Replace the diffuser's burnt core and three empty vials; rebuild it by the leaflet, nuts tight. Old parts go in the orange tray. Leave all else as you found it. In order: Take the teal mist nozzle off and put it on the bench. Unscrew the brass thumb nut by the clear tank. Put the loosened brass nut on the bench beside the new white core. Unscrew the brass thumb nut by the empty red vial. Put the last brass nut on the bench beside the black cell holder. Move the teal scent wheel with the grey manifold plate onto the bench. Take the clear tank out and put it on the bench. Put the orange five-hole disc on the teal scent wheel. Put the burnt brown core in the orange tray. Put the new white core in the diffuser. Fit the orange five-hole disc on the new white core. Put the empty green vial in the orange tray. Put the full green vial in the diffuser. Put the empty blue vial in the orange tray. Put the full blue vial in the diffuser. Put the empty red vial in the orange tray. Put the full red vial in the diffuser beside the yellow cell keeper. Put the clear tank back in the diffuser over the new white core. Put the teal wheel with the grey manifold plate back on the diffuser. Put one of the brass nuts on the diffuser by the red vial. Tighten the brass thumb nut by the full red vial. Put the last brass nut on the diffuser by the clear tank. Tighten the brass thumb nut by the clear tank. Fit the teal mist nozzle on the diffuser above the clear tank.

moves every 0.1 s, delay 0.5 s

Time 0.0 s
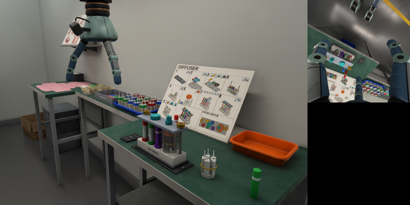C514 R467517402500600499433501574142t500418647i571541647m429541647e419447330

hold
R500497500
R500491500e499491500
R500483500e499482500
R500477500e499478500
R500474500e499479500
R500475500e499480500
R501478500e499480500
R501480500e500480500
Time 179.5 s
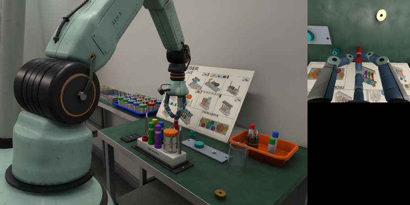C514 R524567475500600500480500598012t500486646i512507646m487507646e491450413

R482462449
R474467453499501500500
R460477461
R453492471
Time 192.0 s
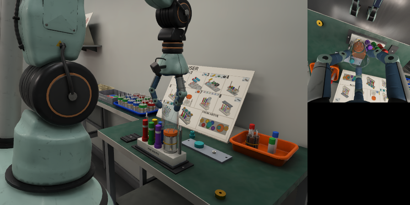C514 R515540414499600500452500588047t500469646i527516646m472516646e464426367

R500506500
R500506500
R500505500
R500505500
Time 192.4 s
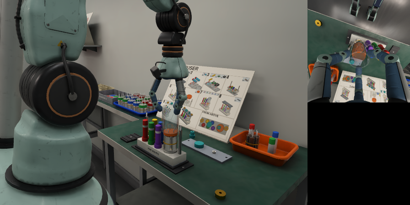C514 R515543414500600500452500588047t500469646i527516646m472516646e465426368

R500506500
R500506500
R500505500
R500505500
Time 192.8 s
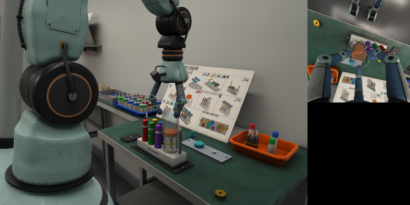C514 R515545414499600500452500588047t500469646i527516646m472516646e466426369

R500506500
R500506500
R500505500
R499505500
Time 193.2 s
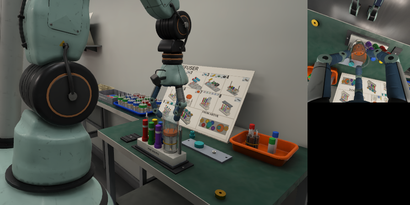C514 R515548414500600500452500588047t500469646i527516646m472516646e468427371

R500506500
R500506500
R500505500
R500505500
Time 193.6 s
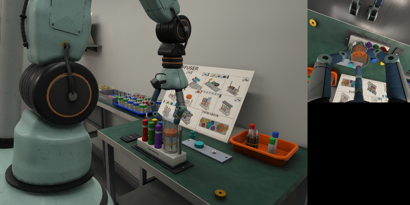C514 R515550414499600500452500588047t500469646i527516646m472516646e469427372

R500505500
R500506500
R500506499
R500505499
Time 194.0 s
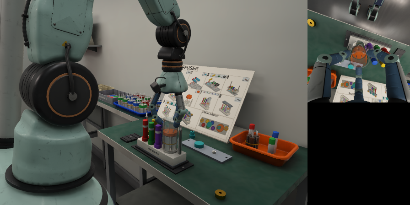C514 R515553414499600500452500588047t500469646i527516646m472516646e471427373

R500505500
R500506500
R500506500
R500505500
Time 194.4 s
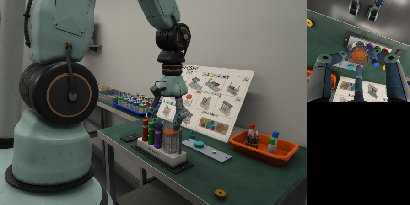C514 R515556414499600500452500588047t500469646i527516646m472516646e472428375

R500505500
R500504500
hold
R500500500
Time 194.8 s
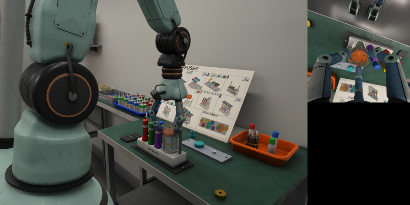C514 R515558414499600500452500588047t500469646i527516646m472516646e474428376

hold
hold
hold
hold
hold
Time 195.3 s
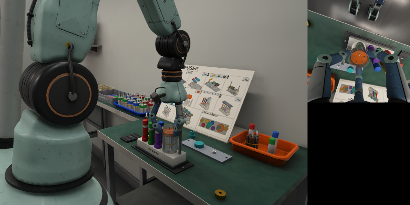C514 R515559414500600500452500588047t500469646i528516646m472516646e475429377

Rt500506498i493496498m507495498
R500500500t500501500i499500500m501499500
Rt500498500i502501500m498501500
Rt500496500i503502500m497502500
hold
Ri502501500m498501500
Rt500498500
Rt500498500i501501500
R500495500
R500485500i501500500m499501500
R505478505500502499500
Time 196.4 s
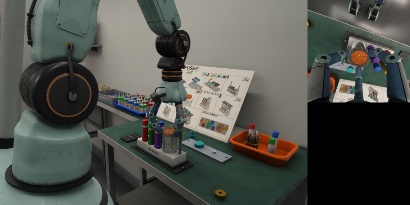C514 R515559414499600500452500588055t500465646i531518646m469518646e475429377

R517476514500506500500
R530485525500509500500
R540504533500512500500
R543521536500514500500
R543532535501514500500
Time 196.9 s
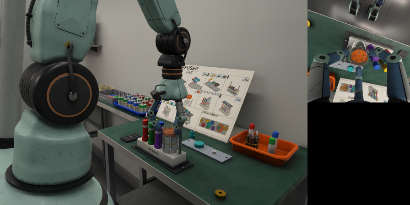C514 R515555414500600500452500588058t500463646i532519646m468518646e472428374

R535539529501512500500
R523545520500508499500
R513544511501504499500
R505533504501502499500
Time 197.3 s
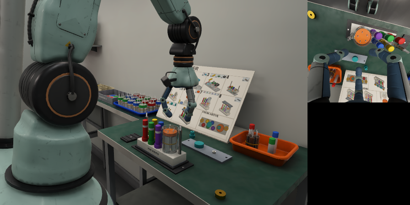C514 R528552425500600499466500594058t500463646i532518646m467519646e483433385

R501520501
R500509500
hold
hold
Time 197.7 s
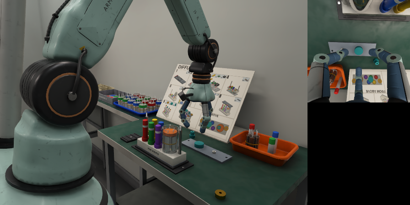C514 R541569437499600499481501598058t500463646i532518646m467519646e499444398

hold
R499505500
R499510500
R500511501500501500500
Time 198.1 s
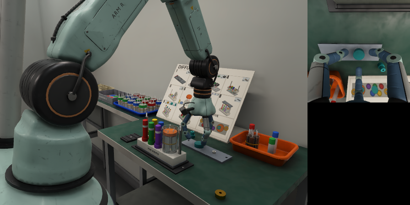C514 R542577437500600500482500598058t500463646i532518646m467519646e501447400

R500509501
R500506500
hold
hold
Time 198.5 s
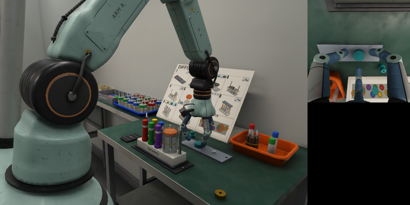C514 R542579437500600500482500598058t500463646i532518646m467519646e502448401

hold
Rt500504500i496498500m504498500
hold
Rt500504500
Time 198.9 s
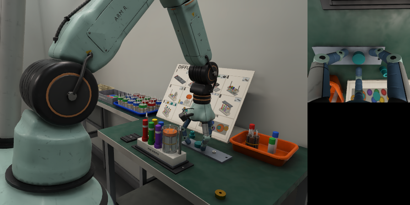C514 R542582437500600500483500598058t500463646i532518646m467519646e503450402

Rt500504500i496498500m503498500
Rt500504500i496498500m503498500
Rt500504500m503498500
Rt500504500i496498500m503498500
Rt500504500i496498500m503498500
Rt500504500m503498500
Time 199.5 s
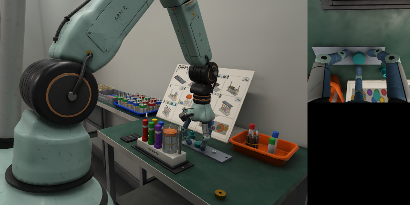C514 R542582437500600500483500598050t500467646i528516646m471517646e503450402

Rt500504500i496498500m503498500
Rt500504500i497498500m503498500
Rt500504500i497498500m503498500
Rt500499500i496498500m499501500
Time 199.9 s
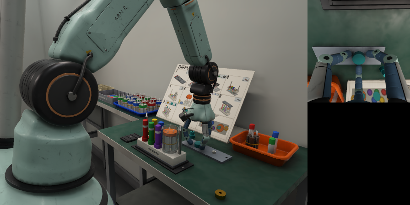C514 R542582437500600500483500598041t500472646i524514646m474515646e503450402

Rt500504498i494496497m505497498
Rt500509496i488493494m512493495
Rt500512495i487492493m514492494
R499495500t500513495i486491493m516491493
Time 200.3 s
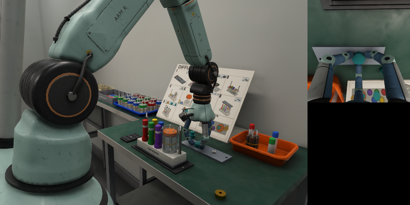C514 R542582437500600500483500598032t500477646i520512646m478513646e503450402

R498486500m515491493
R492475498
R482466496
R473460494m514491493
R468457492t500514494i484490491m516490492
R465455492t500516492i481489489m519488489
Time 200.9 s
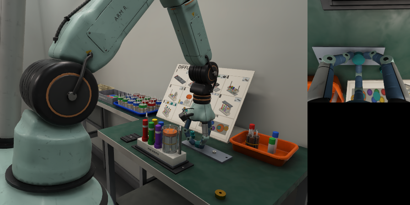C514 R542580437500600500483500598028t500478646i518511646m480512646e502448401

R464454492500499501500t500518491i479487487m521487488
R463457491i480487488
R459462490
R458476490
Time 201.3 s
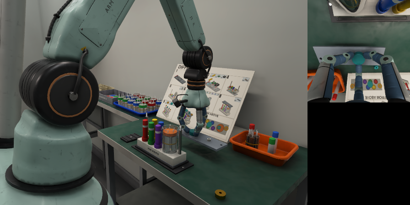C514 R533565435501600500483500599028t500478646i518511646m480512646e489437392

R459495491
R470509494499499501500
R486516497
R497514499
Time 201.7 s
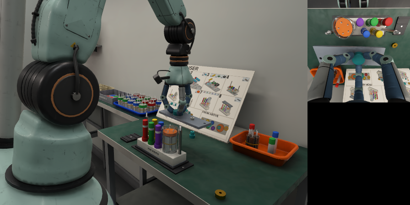C514 R517546431501600501482499598027t500478646i518511645m480512645e472428376

R500507500
R500501500
hold
hold
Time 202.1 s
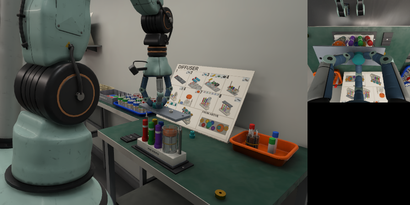C514 R503544428501600500481500598027t500478646i518511645m480512645e468427371

hold
R500501500
R500503501498499500500
R501505501
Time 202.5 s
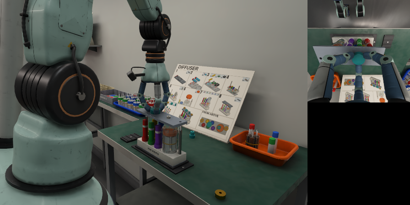C514 R503547428500600500481500598027t500478646i518510645m480512645e469427372

R501506501499499500500m520486488
R500506500
R499505500
R500505500
R500506500
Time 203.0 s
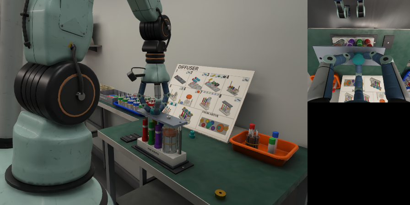C514 R503549428500600498480502598027t500478646i518510645m480512645e470427374

R500506500
R500505500
R500504500
R500500500
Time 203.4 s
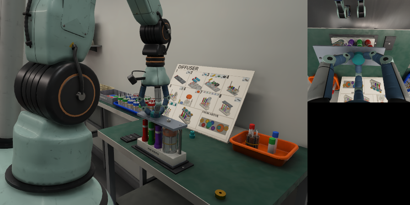C514 R503551428500600498480502598027t500478646i518510645m480511645e471428376

hold
hold
R500500500
hold
